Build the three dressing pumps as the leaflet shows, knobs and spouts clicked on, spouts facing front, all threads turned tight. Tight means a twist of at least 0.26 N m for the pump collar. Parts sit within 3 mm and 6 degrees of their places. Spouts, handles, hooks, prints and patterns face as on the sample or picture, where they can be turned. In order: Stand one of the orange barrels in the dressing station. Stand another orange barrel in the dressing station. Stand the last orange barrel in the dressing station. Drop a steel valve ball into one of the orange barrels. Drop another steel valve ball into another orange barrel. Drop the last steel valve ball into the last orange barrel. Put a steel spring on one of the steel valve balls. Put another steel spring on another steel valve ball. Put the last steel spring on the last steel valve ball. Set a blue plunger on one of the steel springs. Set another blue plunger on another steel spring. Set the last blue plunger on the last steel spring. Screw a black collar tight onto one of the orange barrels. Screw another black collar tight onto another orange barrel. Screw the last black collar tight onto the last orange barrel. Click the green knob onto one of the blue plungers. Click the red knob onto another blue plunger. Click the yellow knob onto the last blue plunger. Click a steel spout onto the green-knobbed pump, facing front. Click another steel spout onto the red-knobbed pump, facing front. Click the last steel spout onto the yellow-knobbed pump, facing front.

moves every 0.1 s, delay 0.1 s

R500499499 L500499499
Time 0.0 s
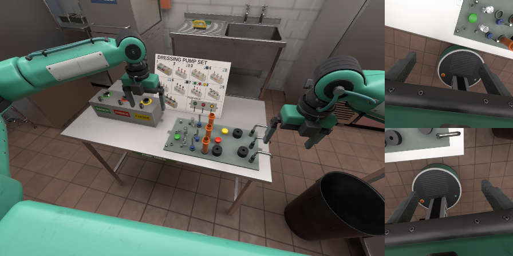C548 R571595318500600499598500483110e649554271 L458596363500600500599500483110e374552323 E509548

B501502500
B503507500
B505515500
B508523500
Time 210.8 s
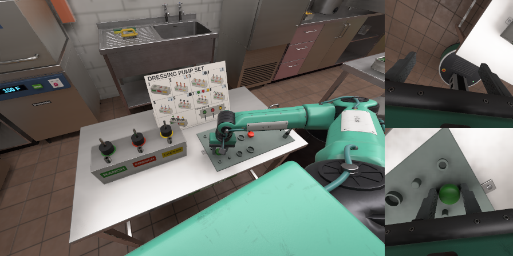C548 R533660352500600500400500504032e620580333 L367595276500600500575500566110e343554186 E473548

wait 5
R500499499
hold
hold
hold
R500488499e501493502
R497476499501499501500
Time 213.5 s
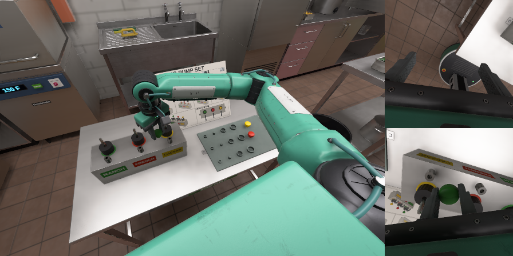C548 R463614344500600500439500421031e549572362 L367595276500600499575500566110e344554186 E473548

R448482493501481500500
R448483493500482500500
R449483493500482501500
R449483494501481501500
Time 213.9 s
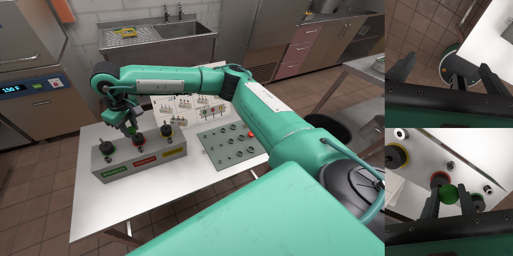C548 R440607342501600500463500407031e526567359 L367595276500600499575500566110e344554186 E473548

R449483494501481501500
R452486494501483501500
R467498496501486501500
R483509498500489501500
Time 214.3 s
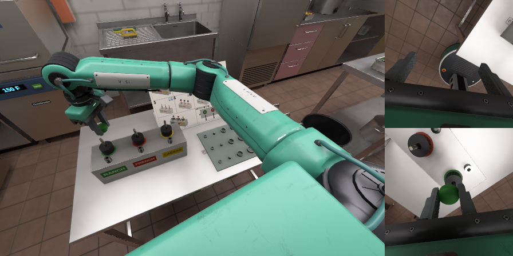C548 R419601339500600500488500401031e508561352 L367595276500600500575500566110e344554186 E473548

R496510500500494501500
hold
hold
hold
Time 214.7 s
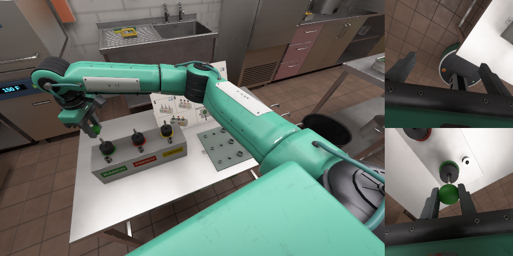C548 R416604339500600500496500400031e507563351 L367595276500600499575500566110e344554186 E473548

R499506499499500499500
R498514500
R499515500
R500512500
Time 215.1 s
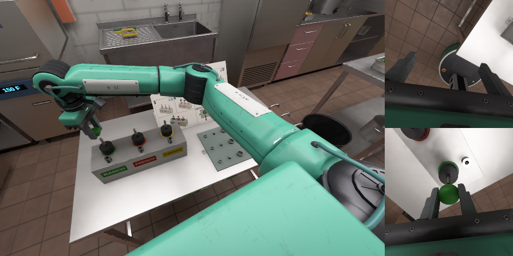C548 R415608339501600499496499400031e506565351 L367595276500600500575500566110e344554186 E473548

R501509500
R502508500
R502508500
R501509500
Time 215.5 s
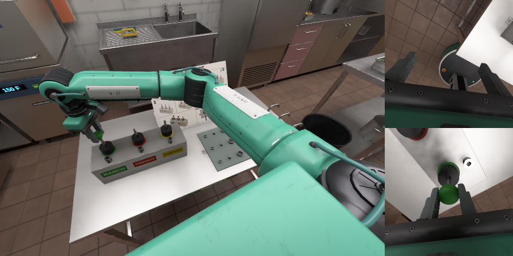C548 R415612339501600499496499400031e506567350 L367595276500600500575500566110e344554186 E473548

R501511500
R501513499
R501515499
R501519500
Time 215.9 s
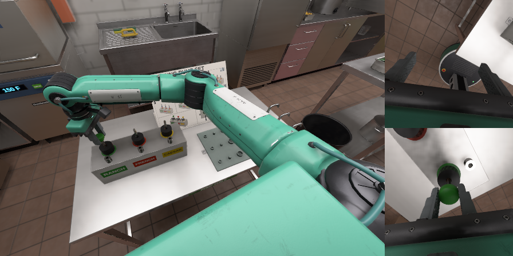C548 R415615340500600500496500400031e506568351 L367595276500600500575500566110e344554187 E473548

R501520501
R501519501
R501515501
R502509500499500499500
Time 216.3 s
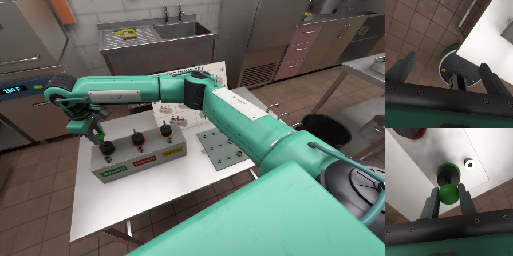C548 R414615340500600500496500400031e505568351 L366595277500600500575500566110e343554188 E473548

R502504500
R502500500
R502499499
R502499499
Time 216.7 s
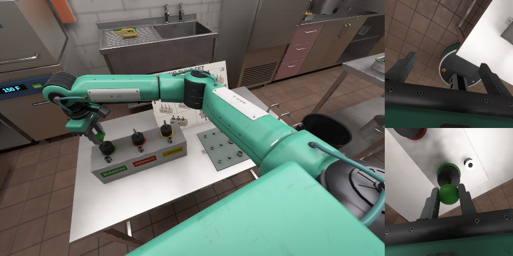C548 R415614340501600499496499400031e506568350 L367595276500600499575500566110e344554186 E473548

hold
hold
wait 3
R502499500
hold
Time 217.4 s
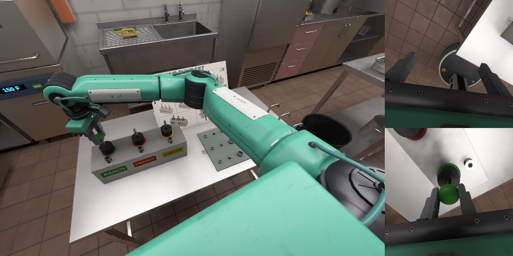C548 R415615339501600499496499400031e506568350 L367595276500600500575500566110e344554186 E473548

hold
hold
R501503499
R501507499
R502512499
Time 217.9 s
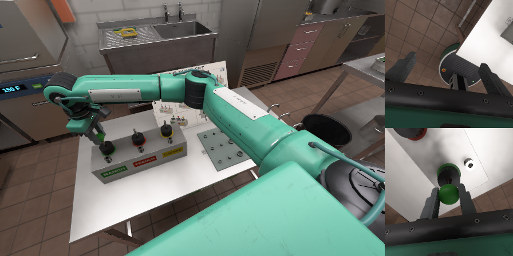C548 R415615340501600499496499400031e506568351 L367595276500600500575500566110e344554186 E473548

R502516500
R501520500
R501523501
R502524501
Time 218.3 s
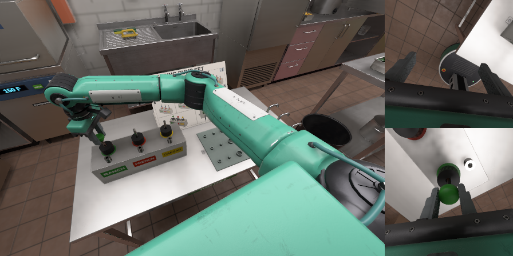C548 R414615340500600500496500400031e505568351 L367595277500600500575500566110e343554187 E473548

R502522501
R502517501
R502510501
R502504500
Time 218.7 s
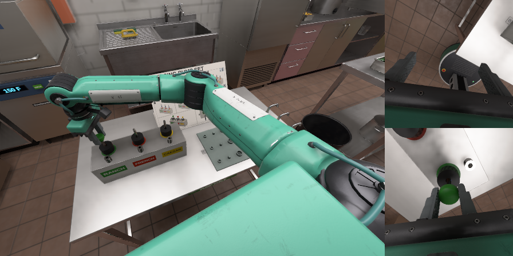C548 R414615340500600499496499400031e505568351 L366595277500600500575500566110e343554187 E473548

R502499500
R502498500
hold
hold
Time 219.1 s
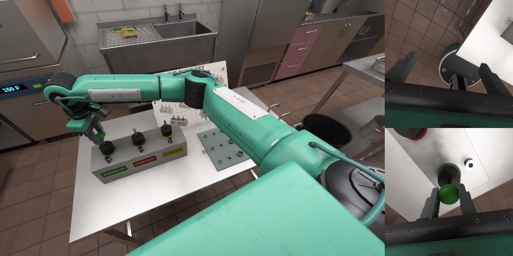C548 R415615340501600499496499400031e507568350 L367595276500600499575500566110e344554186 E473548

R502498499
hold
hold
hold
R501498499500500500512
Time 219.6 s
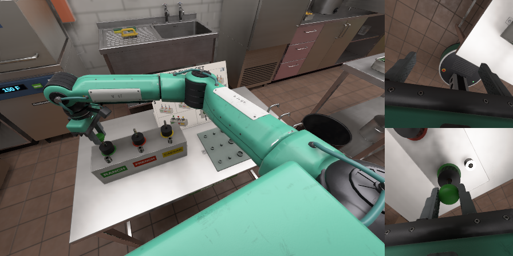C548 R415615340501600499496499400031e507568350 L367595276500600500575500566110e344554186 E473548

hold
hold
hold
R502494500
R502484500
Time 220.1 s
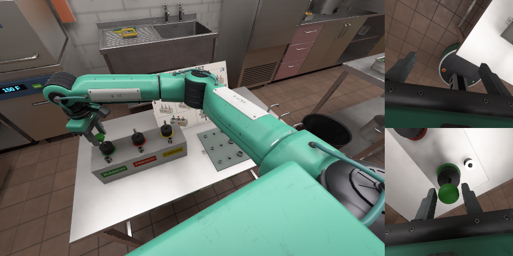C548 R415614339501600499496499400043e506567350 L367595276500600500575500566110e344554186 E473548

R511477502
R527477505
R543484510500499500500
R551494513500498500500
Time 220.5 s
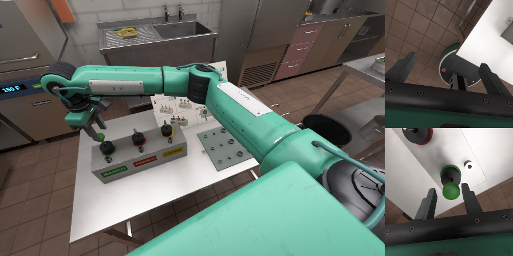C548 R420607341501600499496499400043e511564353 L367595276500600500575500566110e344554186 E473548

R555501513500498500500
R556503512499498500500
R555503512499498499503
R555503513500498499500
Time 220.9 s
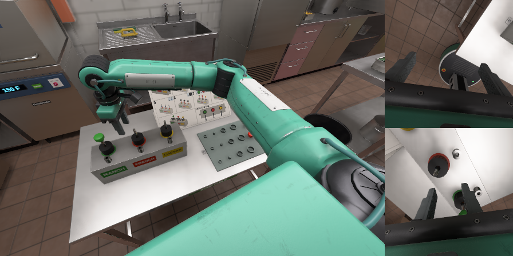C548 R444606346500600499499499400043e537565361 L367595276500600500575500566110e344554186 E473548

R555504513500498500500
R555505513500498500500
R555506513
R555507513500498499500
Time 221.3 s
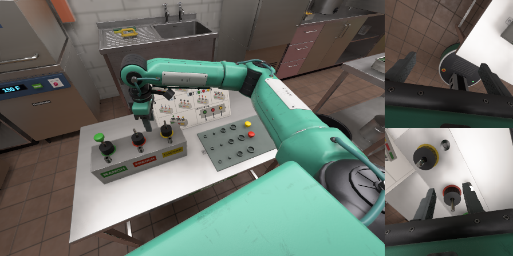C548 R467608352500600500502500400046e561567362 L367595276500600500575500566110e344554186 E473548

R554509513
R553511513500498500500
R552513513500498500500
R552514513500498500500
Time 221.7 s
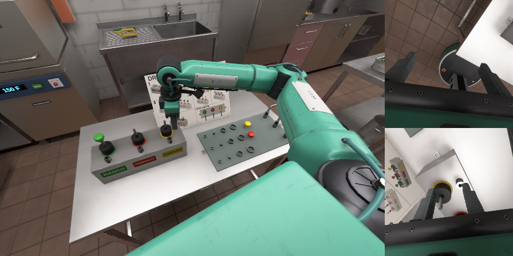C548 R490612357500600500505500400046e584569357 L367595276500600500575500566110e344554186 E473548

R552516512
R552517512500498500500
R551518512500498500503
R552518512500498500500
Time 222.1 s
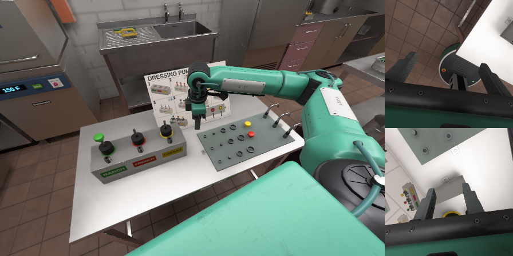C548 R511619362500600500508500400047e605569347 L367595276500600500575500566110e343554186 E473548

R552517512500498500500
R551517512500498499500
R551517512500498499500
R551517512
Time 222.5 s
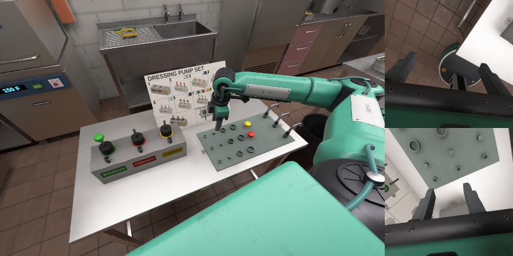C548 R533627367500600500511500401049e621568335 L367595276500600500575500566110e343554186 E473548

R551518512500499500500
R551518512501498500500
R551517512501498500500
R552517512500498500500
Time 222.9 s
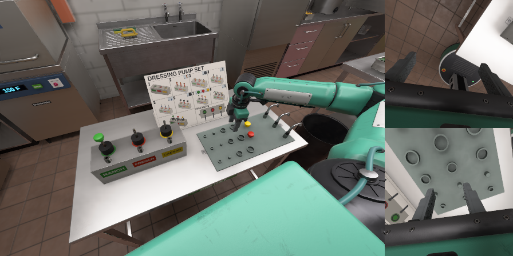C548 R551634372500600500513500401049e630565326 L366595276500600500575500566110e343554186 E473548

R551518512500498500500
R549519511501498500500
R539520508
R522520504500499500500
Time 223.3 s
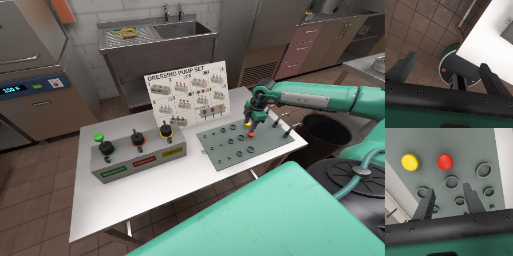C548 R573642377500600500516500401049e637560316 L366595276500600500575500566110e343554186 E473548

R509516502
R502508500
hold
hold
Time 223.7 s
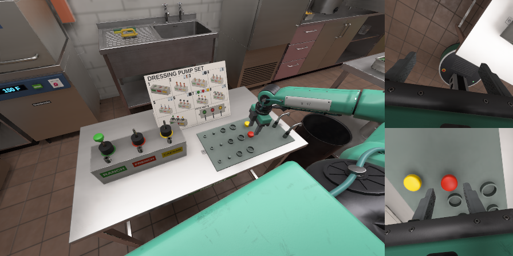C548 R579648378500600500517500401049e638561315 L366595276500600499575500566110e343554186 E473548

hold
hold
hold
R498499499
hold
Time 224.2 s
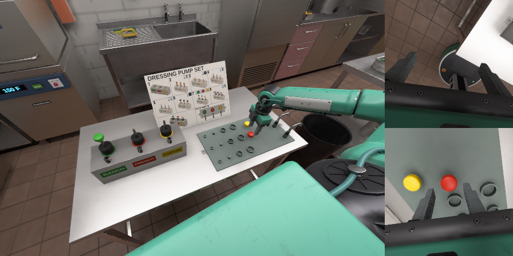C548 R579648378500600500517500401049e638561315 L366595276500600499575500566110e343554186 E473548

hold
hold
R501507500
R501516500
